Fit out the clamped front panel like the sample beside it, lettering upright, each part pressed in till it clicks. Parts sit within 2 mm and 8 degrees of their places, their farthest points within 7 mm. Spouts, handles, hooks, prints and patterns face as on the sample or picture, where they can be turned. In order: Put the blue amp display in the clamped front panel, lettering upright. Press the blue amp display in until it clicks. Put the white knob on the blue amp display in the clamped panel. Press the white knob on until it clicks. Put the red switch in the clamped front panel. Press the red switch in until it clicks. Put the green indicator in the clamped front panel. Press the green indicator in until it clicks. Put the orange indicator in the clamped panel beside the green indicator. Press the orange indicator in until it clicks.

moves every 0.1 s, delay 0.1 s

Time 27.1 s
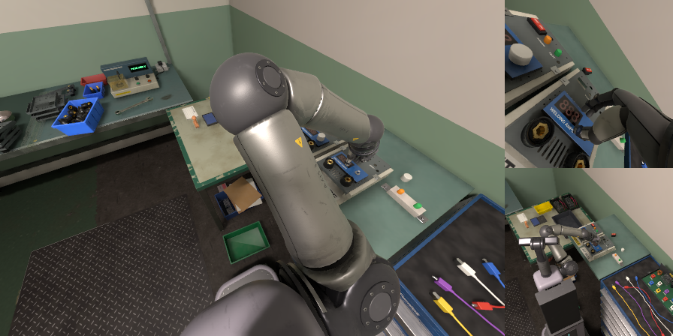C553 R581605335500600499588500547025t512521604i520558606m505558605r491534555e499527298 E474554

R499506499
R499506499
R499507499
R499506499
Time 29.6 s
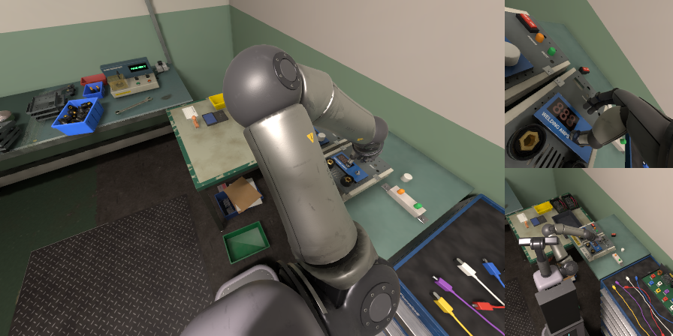C553 R586605335500600501590499543042t513511604i520565605m505565605r491534555e503526299 E474554

R568496493500520500500e541519537
R575503493500521500500e549525540
R577508492500522500500e555530538
R576511492500522499500e557536534
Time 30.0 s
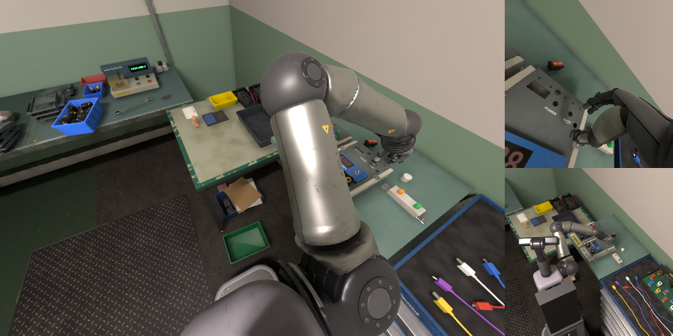C553 R607604333500600501597500523040t513513604i520565605m505565605r491534555e515531309 E474554

R570517492500520499500e555538528
R561521493500517499500e551539522
R545522494500513499500e540531514
R529519495500509499500e528522508
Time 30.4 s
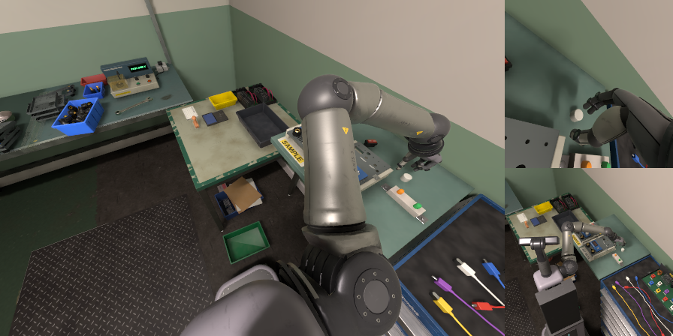C553 R629610331500600500600500502040t513513604i520565605m505565605r491534555e532543319 E474554

R515513497e516514504
R506507498e508507502
Re503504501
hold
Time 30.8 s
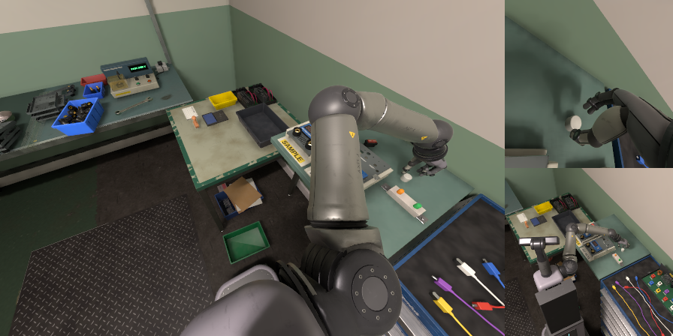C553 R635614330501600500600499496040t513513604i520565605m505565605r491534555e540549321 E474554

hold
hold
R498504499
R498508498
R498513498
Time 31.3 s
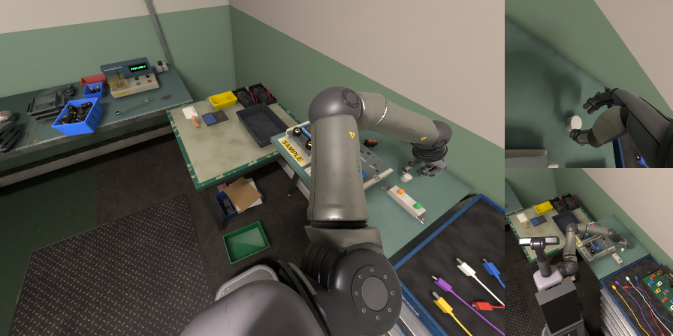C553 R634615330501600500600499496040t513513604i520565605m505565605r491534555e540549321 E474554

R498515498t499504500i500496500m500496500
R498512498500500501500t499505500i500495500m500495500
R499508499i500495500m500495500
Rt500504500i500495500m500495500
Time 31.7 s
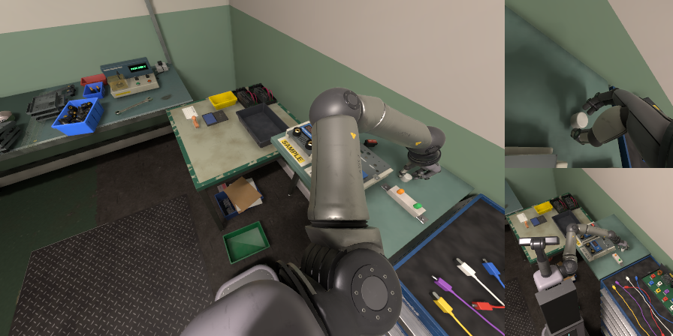C553 R634619330500600500600500496034t513516604i520562605m505562605r491534555e540550322 E474554

Rt500504500i500495500m500495500
R499500499t500504500i500495500m500495500
Rt500504500i500495500m500495500
Rt500502500i500495500m500495500
